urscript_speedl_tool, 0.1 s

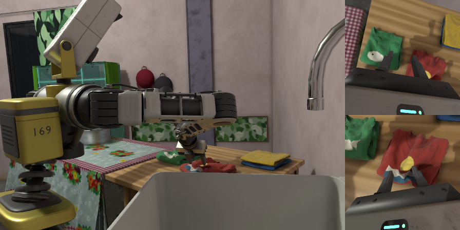R 88 341 1144, 26 77 59, 92 0 -40, 50. L 47 234 1309, 39 83 40, 72 0 -70, 50. Base. Camera 400, -1 12 99, 100 5 0

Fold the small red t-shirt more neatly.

speedl(in_tool([0.049, 0.020, -0.060, -0.10, -0.09, 0.17]), a=5) # right
rq_move(139) # right
speedl(in_tool([0.000, 0.000, 0.000, 0.00, 0.00, 0.00]), a=5) # left
rq_move(140) # left
set_base([0.000, 0.000, 0.00])
